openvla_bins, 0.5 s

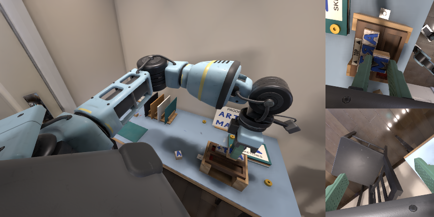R 323 167 -14, 0 82 57, -54 -48 69, 110. L 238 140 382, 0 82 58, -48 51 -72, 26. Base. Head 57 35. Camera 453, 0 -82 -57

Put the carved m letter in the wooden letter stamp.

128 128 128 128 128 128 255 135 142 115 127 130 130 50 128 128 128 128 128
